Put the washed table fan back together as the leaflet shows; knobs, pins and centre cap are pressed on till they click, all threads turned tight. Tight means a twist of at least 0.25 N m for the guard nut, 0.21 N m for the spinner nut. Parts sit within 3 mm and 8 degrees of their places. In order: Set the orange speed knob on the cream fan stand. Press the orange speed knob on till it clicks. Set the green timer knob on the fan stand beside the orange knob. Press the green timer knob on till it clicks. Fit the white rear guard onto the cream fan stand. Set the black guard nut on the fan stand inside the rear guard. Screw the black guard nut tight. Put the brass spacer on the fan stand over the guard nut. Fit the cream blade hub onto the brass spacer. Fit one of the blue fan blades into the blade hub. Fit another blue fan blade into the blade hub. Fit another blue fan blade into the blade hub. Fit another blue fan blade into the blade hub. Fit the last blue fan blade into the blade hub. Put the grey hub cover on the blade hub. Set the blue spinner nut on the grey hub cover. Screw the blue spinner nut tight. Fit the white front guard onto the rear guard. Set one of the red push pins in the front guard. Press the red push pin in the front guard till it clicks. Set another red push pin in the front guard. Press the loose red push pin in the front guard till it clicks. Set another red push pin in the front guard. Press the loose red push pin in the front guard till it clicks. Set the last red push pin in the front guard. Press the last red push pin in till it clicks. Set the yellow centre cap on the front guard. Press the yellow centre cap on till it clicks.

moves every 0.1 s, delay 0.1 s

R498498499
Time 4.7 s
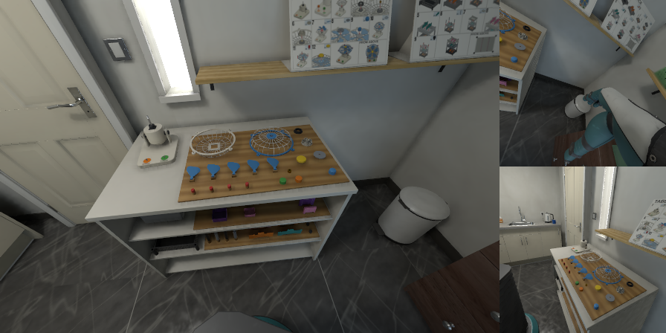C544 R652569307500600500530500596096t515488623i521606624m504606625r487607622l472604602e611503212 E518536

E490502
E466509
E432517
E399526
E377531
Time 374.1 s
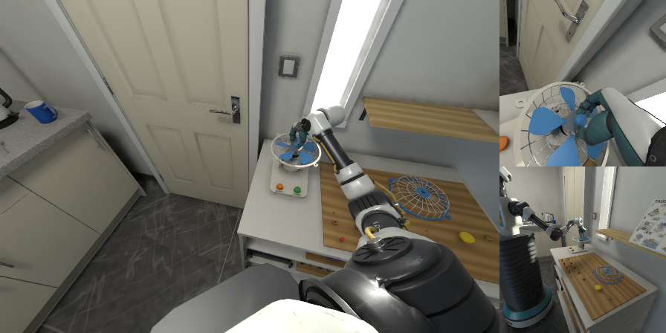C549 R556631401500600500469500595019t515530624i524563625m506565625r490541557l479541552e583606303 E474547

R501498499500563499500r499501499
R501498499500564499500
R501498498500564499500
R501498498500564499500
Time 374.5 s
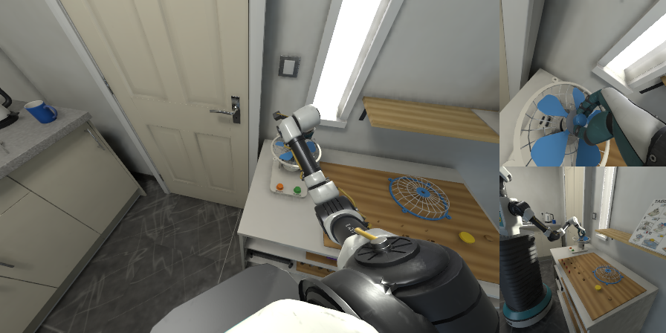C549 R556632401499600500556501583019t516530624i524563625m506565625r490542556l478541551e555614308 E474547

R501498498500563499500
R501498497500561499500
R501498497500554499500
R501498497500546499500
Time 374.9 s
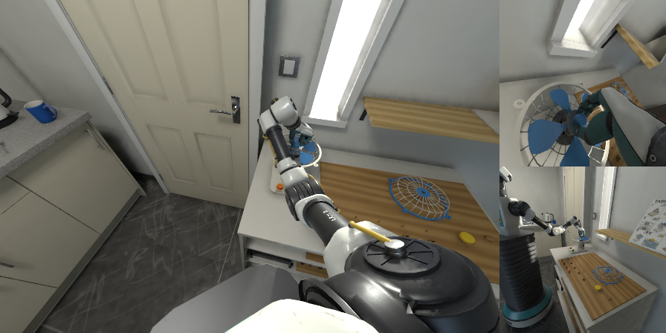C549 R556632401499600500598501519019t516530624i524563625m506564625r490542556l478541551e539603319 E474547

R501498497499540500500
R501498496499529500500
Rt499517494i499492498r500501500
R501498496500504500500
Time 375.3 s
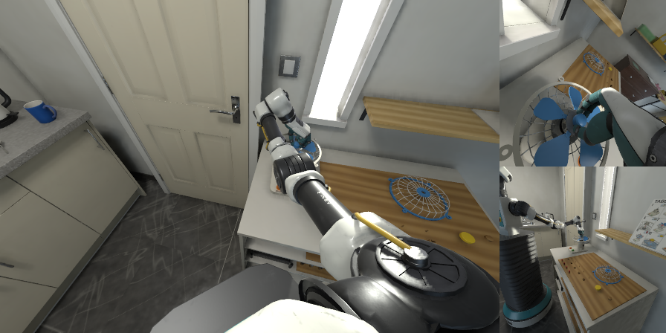C549 R556631400500600500596500473019t516530624i524563625m506564625r490542556l478541551e533590326 E474547

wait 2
Rt499511497i499495498m500495498
Rt500502500i500499500m500499500
Rt500498500i500502500m500502500
Rt500497500i500504500m500504500
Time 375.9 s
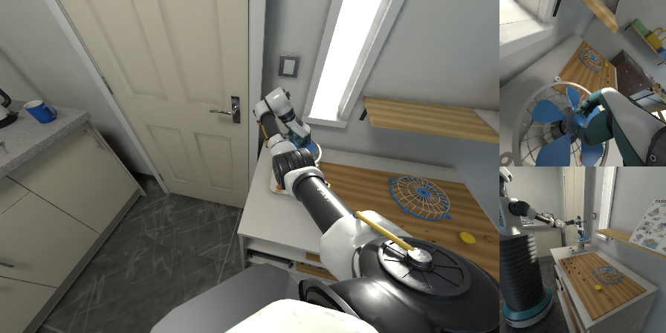C549 R556631400500600500596499472021t517528625i524564625m506564625r490543556l478541551e533590326 E474547

hold
Rt499499500m500502500
hold
hold
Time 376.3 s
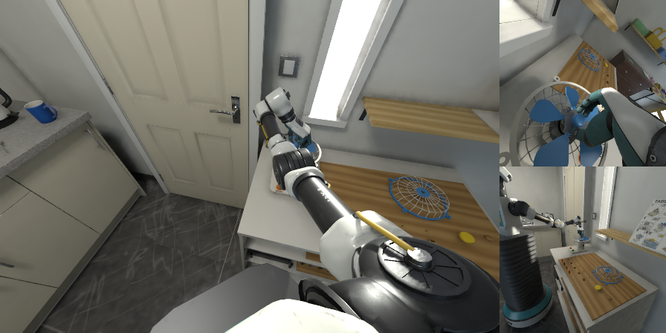C549 R556631400500600499596500472027t517525625i524567625m506568625r490543556l478541551e533590327 E474547

hold
R500497498
R500497498500495500500
R500497498500482500500
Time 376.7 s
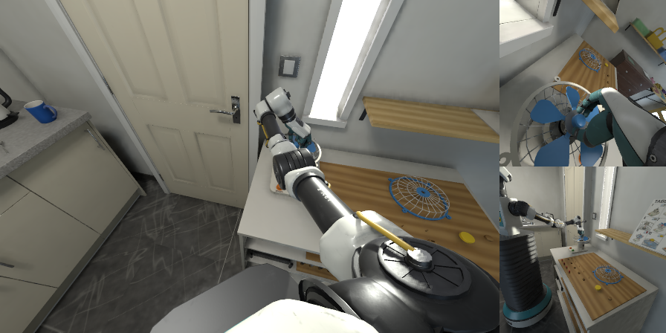C549 R556631400500600500596500473028t516525625i524567625m506568625r490543556l478541551e533590327 E474547

R500498498500469500500
R500498498501460500500
R500498498501452500500i500501500r500498502l500499501
R499498498500445500500t499500500r500498504l500499503
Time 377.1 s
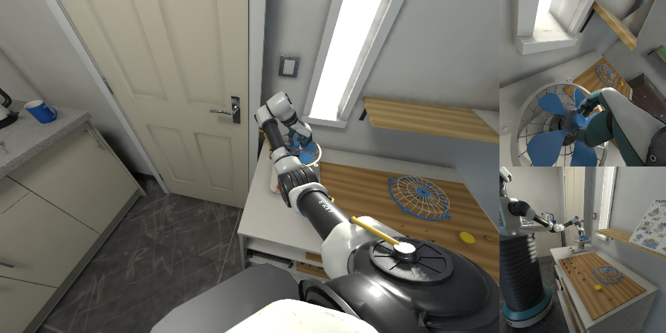C549 R557631400500600500599500511028t516525625i524568625m506568625r490543556l478541551e538601321 E474547

R499498499500439500500m500501500r500498507l501497504
R499497499500437500500l501499505
R499498499500436500500r500500503
R499498499500436500500r500500502l500500503
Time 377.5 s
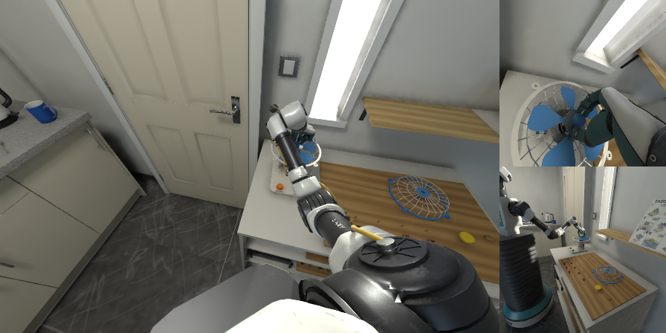C549 R556631401500600499555501583029t515525625i524568625m506569625r490541563l479539556e558615307 E474547

R499498499500436500500r500500502
R499497498500437501500r500500502l500500502
R499497498500440501500r500500502
R499497499500443501500
